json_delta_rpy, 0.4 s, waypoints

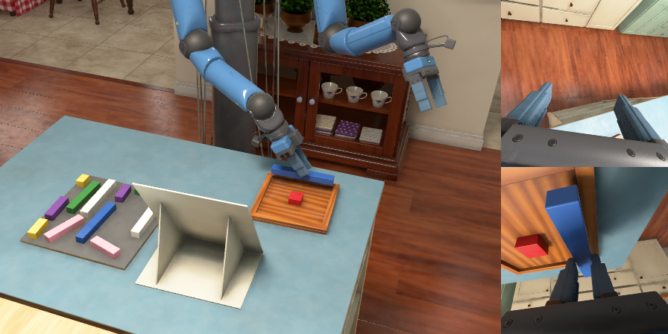R 514 96 68, 27 53 -80, -89 45 0, 22. L 598 402 295, 60 22 -77, 61 -74 27, 94. Base. Camera 1862 -331 1031, -81 16 -56, 18 98 2

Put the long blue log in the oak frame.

{"right": {"position": {"x": 1.4, "y": 0.9, "z": 0.4}, "grip": 0.19}, "left": {"position": {"x": 0.2, "y": 0.2, "z": -0.2}}, "base": {"forward": 0.0, "left": -0.2, "turn_left": 0.0}}
